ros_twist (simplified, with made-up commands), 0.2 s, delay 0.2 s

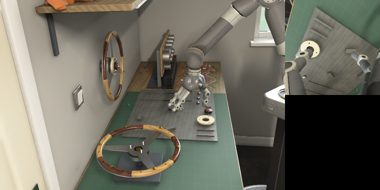R 359 -347 161, 3 -1 -100, 95 -30 3, 107, tips 0 -67 176, 30 122 160, 0 64 178, -30 120 161. Base. Camera 1325 634 879, -50 -75 -43, -81 58 -6

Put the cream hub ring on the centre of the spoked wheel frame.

twist: {linear: {x: -0.205, y: -0.032, z: -0.148}, angular: {x: 0.00, y: 0.00, z: -0.89}}
gripper: {position: 0.107}
thumb: {thumb_x: 0.000, thumb_y: 0.000, thumb_z: 0.000}
index: {index_x: 0.000, index_y: 0.000, index_z: 0.000}
middle: {middle_x: 0.000, middle_y: 0.000, middle_z: 0.000}
ring: {ring_x: 0.000, ring_y: 0.000, ring_z: 0.000}
cmd_vel: {linear: {x: 0.000, y: 0.000}, angular: {z: 0.00}}
